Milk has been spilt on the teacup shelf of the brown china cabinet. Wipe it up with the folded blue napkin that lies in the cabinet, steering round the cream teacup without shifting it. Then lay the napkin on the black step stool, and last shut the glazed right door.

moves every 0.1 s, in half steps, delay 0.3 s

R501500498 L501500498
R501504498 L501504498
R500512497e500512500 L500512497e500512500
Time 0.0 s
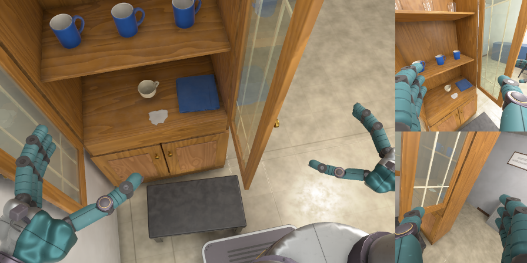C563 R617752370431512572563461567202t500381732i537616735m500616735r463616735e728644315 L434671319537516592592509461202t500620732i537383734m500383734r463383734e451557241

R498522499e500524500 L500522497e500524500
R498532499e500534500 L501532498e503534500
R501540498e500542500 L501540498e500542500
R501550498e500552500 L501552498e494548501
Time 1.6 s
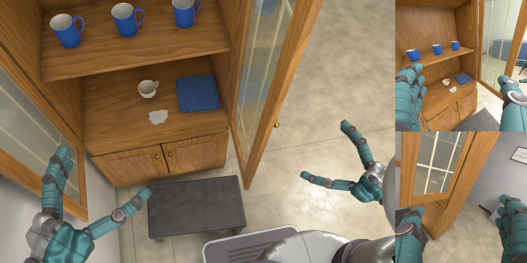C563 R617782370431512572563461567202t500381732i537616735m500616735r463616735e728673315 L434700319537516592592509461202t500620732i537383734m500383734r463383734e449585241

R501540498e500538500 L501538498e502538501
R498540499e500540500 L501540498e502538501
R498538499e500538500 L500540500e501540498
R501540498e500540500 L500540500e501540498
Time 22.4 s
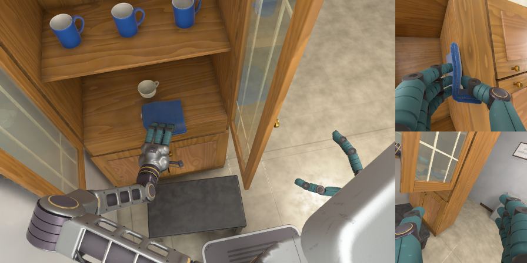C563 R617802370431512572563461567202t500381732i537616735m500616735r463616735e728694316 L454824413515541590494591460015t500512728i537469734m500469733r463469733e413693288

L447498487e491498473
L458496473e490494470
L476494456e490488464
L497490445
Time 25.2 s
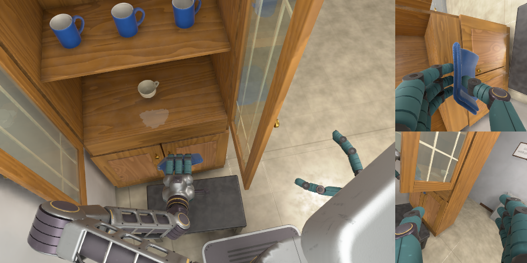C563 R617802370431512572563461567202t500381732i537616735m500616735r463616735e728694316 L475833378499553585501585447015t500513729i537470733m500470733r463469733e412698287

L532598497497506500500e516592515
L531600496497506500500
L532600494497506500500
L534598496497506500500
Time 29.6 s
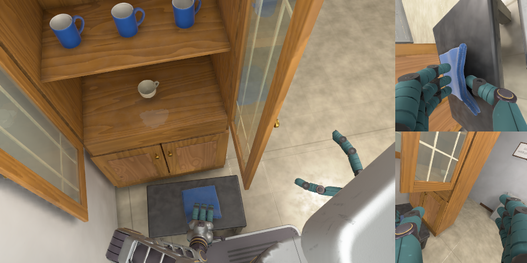C563 R617802370431512572563461567202t500381732i537616735m500616735r463616735e728694316 L499933345509571570491571430046t500532731i537458734m500457734r463458734e437775285

Rt500652474i500415508m500415508r500415508 Li500504500m500504500r500504500
Rt500621459i500440501m500440501r500440501 Li500505500m500504500r500504500
Rt500572463i500471498m500471498r500471498 Lm500504500r500503500
Ri500487498r500487498
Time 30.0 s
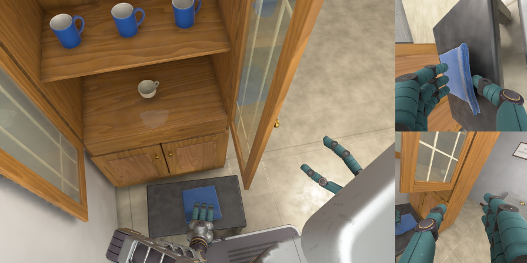C563 R617802370431512572563461567069t500465749i537562750m500562750r463562750e728694316 L499933345509571570491571430062t500544732i537454735m500454735r463454735e437775285

Rt500533476m500476498
R498500496t500529478 L501498496t500503500i500497500m500497500r500497500
R486502492493496499500t500527479m500474499 L499490482t500509500i500491500m500491500r500492500
R471506488484490501500t500527477m500471498 L499480466t500514500i500486500m500486500r500486500
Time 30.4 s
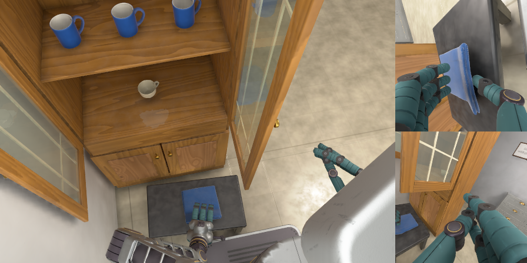C563 R617802370431512572563461567000t500530731i537516749m500550752r463516749e728694316 L499933345509571570491571430058t500545732i537458735m500458734r463458735e437775285

R455508483476486502500t500527477 L500476457t500517500i500483500m500484500r500484500
R443512479470482502500t500528475m500473498 L501474456500500500500t500518500i500482500m500483500r500482500
R437512477467480500500t500527476 L500462457497498500500t500519500i500482500m500482500r500482500
R437512477467480500500t500528474m500474499 L500448464493498499500t500519500i500482500m500482500r500482500
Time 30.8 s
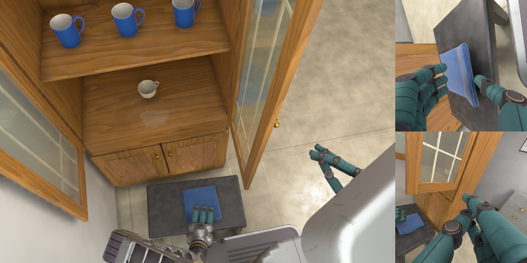C563 R611804368427519566559469574000t500531729i537515749m500552753r463515749e725689320 L498929338509571570491570430084t500557732i537445735m500445735r463445735e434772282

R436512475466478501500t500527474 L502426481487496500500t500519500i500482500m500482500r500482500
R437512477466478501500t500523477m500473499 L501406496480494503500t500519500i500482500m500482500r500482500e465406549
R437512477467478500500t500526474m500474499 L502396504476494502500t500514500i500482500m500482500r500482500e470388568
R437514477467478500500t500526476m500483500 L502400507476494502500t500519500i500483500m500482500r500482500e481388574
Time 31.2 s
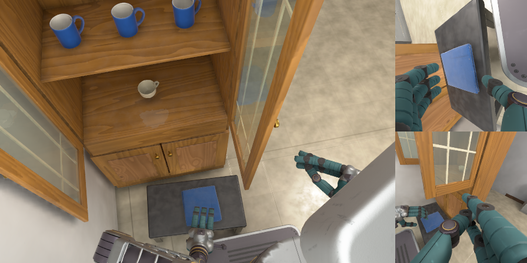C563 R598806363420530551550487586000t500533727i537515749m500554753r463515749e719683329 L498920331507574567492567427123t500576732i537425735m500425735r463425735e430767282

R436514478464478500500t500524478m500483499 L504420505482496501500t500519500i500484500m500484500r500484500
R436512478466480501500 L505444504489498501500t500519500i500488500m500483499r500483499
R436512478467480500500 L503472502494498501500t500518500i500486500m500490501r500491501
R442514480470480500500t500526478m500481499 L502492501t500509501i500488500m500491500r500491500
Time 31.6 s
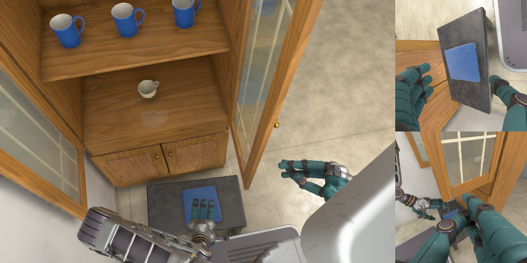C563 R584810357413539529536511593000t500530727i537515749m500552753r463515749e707676342 L498898331503584554495554416167t500597732i537402735m500402735r463402735e423744295

R452510483477484500500t500526479m500484500 Lm500494500r500494500
R467506487486490499500m500482499 Lt500504499
R483504492493494499500t500526480m500484500 Lt500504499
Rm500483499 Lt500503499
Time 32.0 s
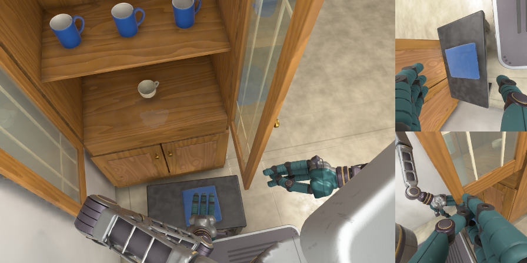C563 R571813352409542507522534592000t500527728i537515749m500551753r463515749e692674355 L499893331502587550496550413201t500616733i537384735m500386735r463386735e424735301

Rm500485500
R501498498t500524481m500482499
Rm500482499
Rt500525480
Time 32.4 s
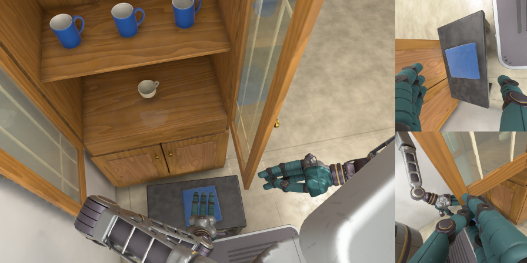C563 R567814351409542501519538590000t500528728i537515749m500552753r463515749e686674360 L499893331502587550496550414202t500619732i537383735m500383735r463383735e423736301

R492500497t500524481m500484499
R476500494m500481499e499508504
R463500492t500525481m500484499e497512508
R459500491t500524483m500481498e497516508
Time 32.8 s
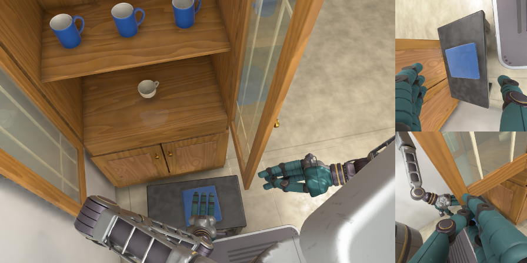C563 R567814351409542501519538590000t500528728i537515749m500552753r463515749e686674360 L499893331502587550496550414202t500619732i537383735m500383735r463383735e423736300

R455500490500504500500t500525483m500484498
R449500488498506499500t500525482m500481497
R439498488500508500500t500522483m500484498
R429500488501508498500t500518485m500478498
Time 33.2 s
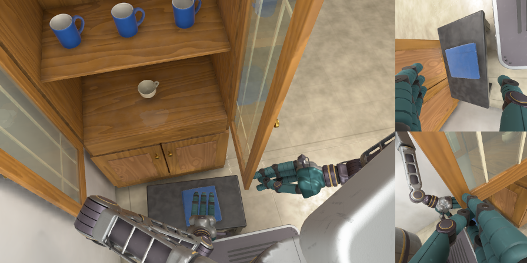C563 R559814350409542501519538590000t500528728i537515749m500552753r463515749e685676361 L499893331502587550496550414202t500619732i537383735m500383735r463383735e423736301

R423500488501510498500t500520483m500476498
R415500492500512500500t500517485
R411498497500512500500t500519483m500476499e433540541
R412498503500512500500t500516485m500475499e412532546
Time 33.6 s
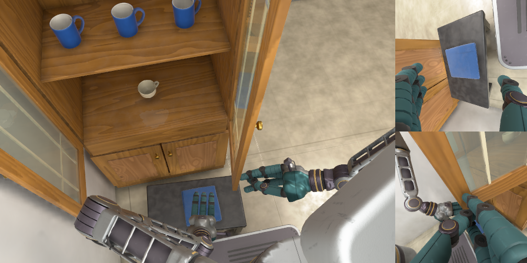C563 R543814347410542507525538589000t500536724i537515749m500553751r463515749e681687365 L499893331502587550496550414202t500619732i537383735m500383735r463383735e423736301

R413500508501512498500t500520482
R413500514503512500500t500523479m500477500
R413500521503512500500t500519483
R415500525500514500500t500521481
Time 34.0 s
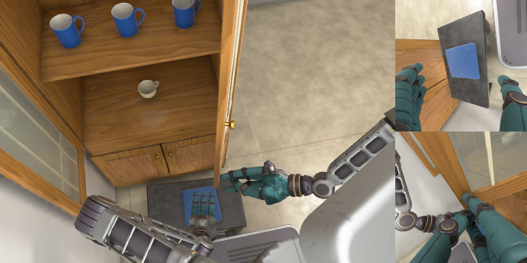C563 R523814349410542514532539586000t500535724i537515749m500553752r463515749e665694374 L499893331502587550496550414202t500619732i537383735m500383735r463383735e424736301

R415498528500514500500t500518484m500478500e403514524
R419500533501514498500t500521482m500478499
R421498537501516498500t500519484
R424498540501520498500t500522482m500478498
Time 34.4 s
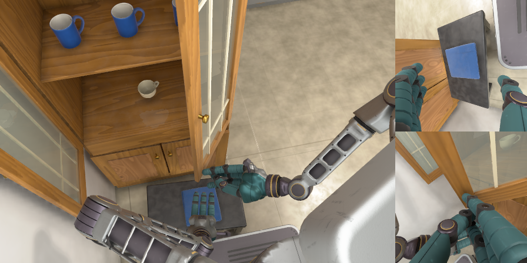C563 R507814353412542521539539583000t500534724i537515749m500555753r463515749e651699379 L499893331502587550496550414202t500619732i537383735m500383735r463383735e424736301

R428498541503520500500t500520484m500480498
R433498544502520501500t500525479m500478498
R440498545500520500500t500520483m500477499
R446498544500520500500t500516486m500476499
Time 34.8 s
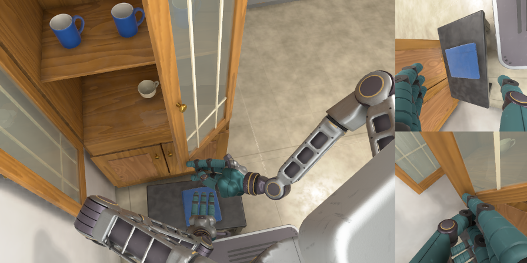C563 R489814362415543531549539578000t500535724i537515749m500554752r463515749e632701382 L499893331502587550496550414202t500619732i537383735m500383735r463383735e423736301

R449498544503520500500t500518484
R455498546503518500500t500517485m500475500
R460498542500516500500t500520482e448504495
R465498541500516500500t500516486m500475499
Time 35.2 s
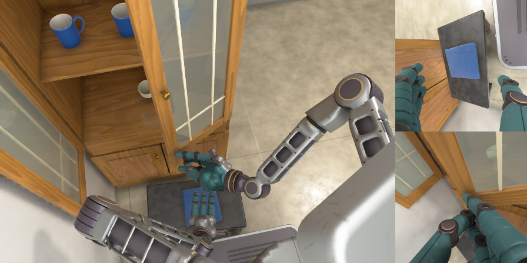C563 R475814373421543544560538570000t500536723i537514749m500555752r463515749e614706383 L499893331502587550496550414202t500619732i537383735m500383735r463383735e423736301

R469498540502514501500t500519484m500478499
R472498536502514501500t500524479m500477498
R477498536500512500500t500518485m500477498
R480498533500510500500t500520484m500476498
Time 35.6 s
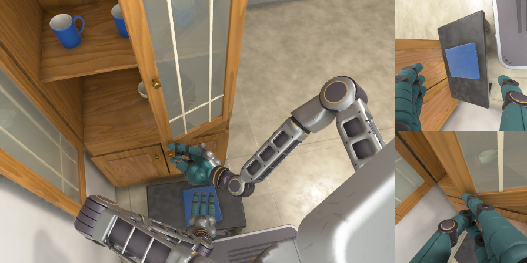C563 R466814382426542553567539563000t500535724i537514749m500555752r463515749e605707382 L499893331502587550496550414202t500619732i537383735m500383735r463383735e423736301

R482498529500510500500t500519484m500476498
R485498526500510500500t500516486m500476499
R486498525503508500500t500517485
R488498526503508500500t500518484m500475499
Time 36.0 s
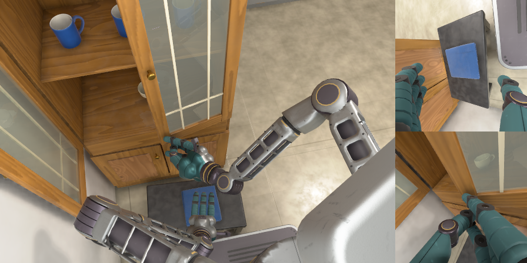C563 R462814390431543558572539557000t500537723i537514749m500555751r463515749e599708381 L499893331502587550496550414202t500619732i537383735m500383735r463383735e423736301

R489498524500508500500t500522480m500475500
R490498523500506500500t500516485
R491498518500506500500t500519483m500474499
R491498518500506500500t500519483m500475499
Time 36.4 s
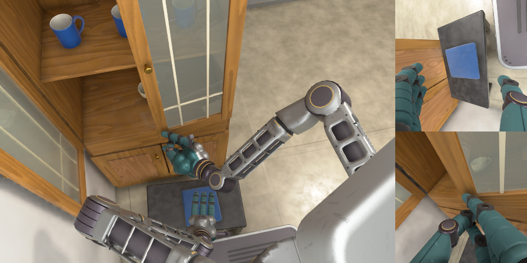C563 R459814395434542562575538554000t500537723i537514749m500556752r463515749e596709380 L499893331502587550496550414202t500619732i537383735m500383735r463383735e423736301

R492500517500506500500t500517486m500478499
R493498519502506501500t500518485m500477498
R495498514t500519485
R499498507500502500500t500523481m500475497
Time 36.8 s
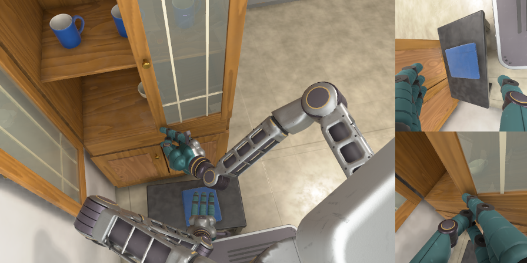C563 R456814400437543565578538550000t500536723i537514749m500556752r463515749e593710380 L499893331503587550496550414202t500619732i537383735m500383735r463383735e423736301

Rt500516487m500476498
Rt500518484m500474499
Rt500517485
Rt500514487m500472499
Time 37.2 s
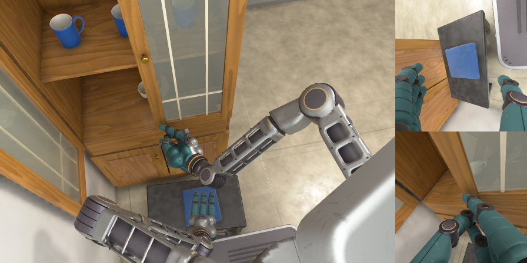C563 R455814403439542567579538548000t500539722i537514749m500556751r463515749e591710379 L499893331503587550496550414202t500619732i537383735m500383735r463383735e423736301

Rt500517485m500474499
R502498497t500515487
Rt500518484
Rt500521481
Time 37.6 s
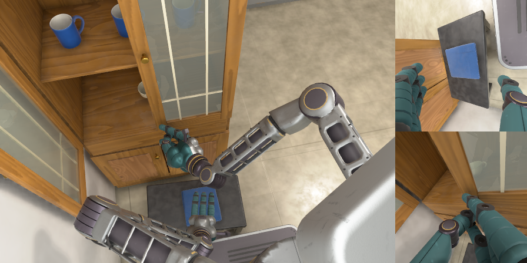C563 R455814403439542567579538548000t500537722i537514749m500556752r463515749e591710379 L499893331503587550496550414202t500619732i537383735m500383735r463383735e423736301

Rt500516486m500475498
Rt500518486
R504498495t500515488
R512496481t500517486m500474498
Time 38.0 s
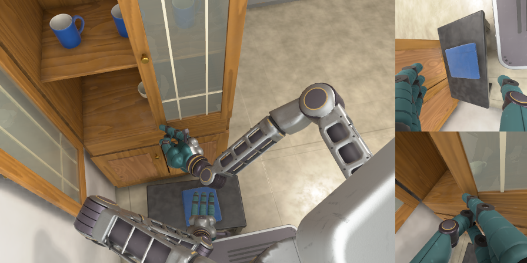C563 R455814403439542567579538548000t500538722i537514749m500556752r463515749e591710379 L499893331503587550496550414202t500619732i537383735m500383735r463383735e423736301

R520494465t500514487
R529494446t500518484m500473499
R533492434t500514487
R536492427
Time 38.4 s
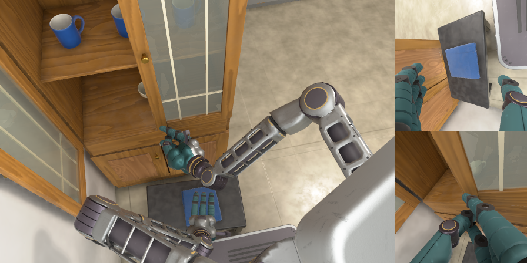C563 R457813399439543566579538548000t500538722i537514749m500555751r463515749e592710379 L499893331503587550496550414202t500619732i537383735m500383735r463383735e423736301

R536492424t500521481m500475499
R535494426t500518485
R533494432t500518485
R527494445t500516486
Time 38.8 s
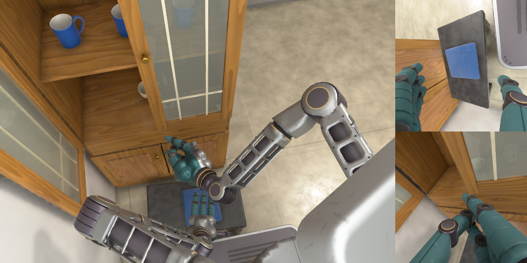C563 R465811384438543566579538549000t500537722i537514749m500555752r463515749e593710379 L499893331503587550496550414202t500619732i537383735m500383735r463383735e423736300

R518496461t500518485m500475498
R509500479t500516487
Rt500518486
Rt500515488m500475498
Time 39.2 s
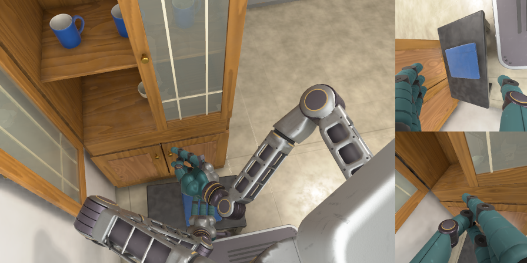C563 R471810372439542566579538548000t500537722i537514749m500556752r463515749e592712379 L499893331503587550496550414202t500619732i537383735m500383735r463383735e423736301

R501498498t500517486m500474498
Rt500514487m500473499
Rt500517485
hold
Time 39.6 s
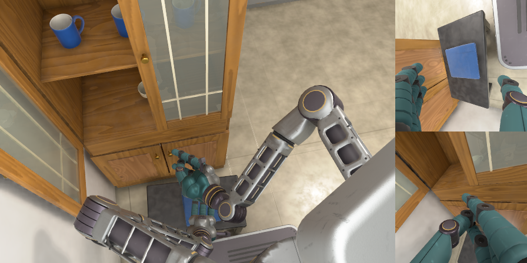C563 R471810371439542567579538548000t500538722i537514749m500555751r463515749e591713379 L499893331503587550496550414202t500619732i537383735m500383735r463383735e423736301

Rt500517485m500475499
hold
Rt500514488m500474498
Rt500521482
